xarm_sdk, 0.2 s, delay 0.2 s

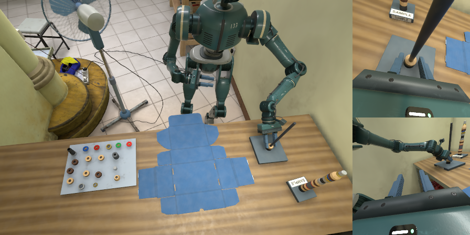R 303 -18 162, 11 99 1, 99 -11 1, 42. L 626 312 53, 74 22 -63, 28 -96 0, 39. Base. Camera 1088 -171 967, -54 -3 -84, -8 100 1
right.set_servo_cartesian([303.0, -17.8, 162.4, 34.6, -89.3, -131.0])
right.set_gripper_position(324)
left.set_servo_cartesian([626.0, 311.8, 53.3, 179.7, -50.6, 16.8])
left.set_gripper_position(301)
base.move(0.0, 0.0, 0.0)

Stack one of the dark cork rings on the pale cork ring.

right.set_servo_cartesian([303.1, -17.6, 162.3, 34.4, -89.4, -130.7])
left.set_servo_cartesian([612.5, 306.0, 60.8, 179.6, -50.1, 16.8])
